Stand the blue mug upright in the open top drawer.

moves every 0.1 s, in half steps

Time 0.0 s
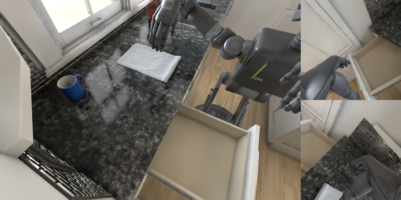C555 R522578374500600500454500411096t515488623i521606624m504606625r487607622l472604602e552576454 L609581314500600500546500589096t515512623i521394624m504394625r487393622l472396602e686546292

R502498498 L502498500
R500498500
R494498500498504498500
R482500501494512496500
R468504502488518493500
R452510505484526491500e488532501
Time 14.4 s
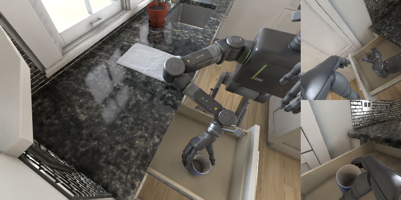C555 R560656275500569428401488489096t515487623i521606624m504606625r487606622l472604602e533612368 L609581314500600500546500589096t515512623i521394624m504394625r487393622l472396602e686546293

Rl500501500
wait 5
R502494502
R502478502
R502458500
R502432500
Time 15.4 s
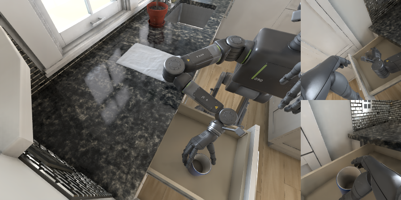C555 R560652275500569428401488489096t515488623i521606624m504607625r487607622l472604602e533610369 L609581314500600500546500589096t515512623i521394624m504394625r487393622l472396602e686546293

R502416500e496458504
R502406500e498450502
R504410500e498454504
R504424500e500464502
R502442500
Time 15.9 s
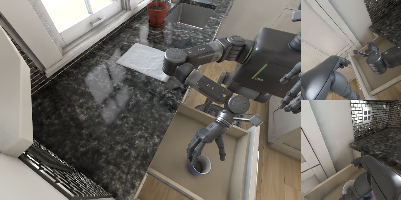C555 R560631275500569428401488488096t515488623i521606624m504607625r487607622l472604602e532600370 L609581314500600500546500589096t515512623i521394624m504394625r487393622l472396602e686546293

R502466500
hold
hold
hold
hold
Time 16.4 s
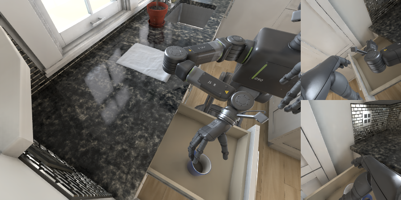C555 R560627275500569428401488489096t515488623i521606624m504607625r487607622l472604602e532598370 L609581314500600500546500589096t515512623i521394624m504394625r487393622l472396602e686546293

hold
hold
hold
hold
hold
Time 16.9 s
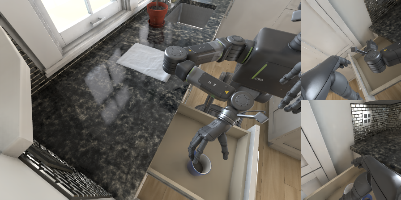C555 R560627275500569428401488488096t515488623i521606624m504607625r487607622l472604602e532598370 L609581314500600500546500589096t515512623i521394624m504394625r487393622l472396602e686546293

hold
hold
hold
hold
hold
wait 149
done
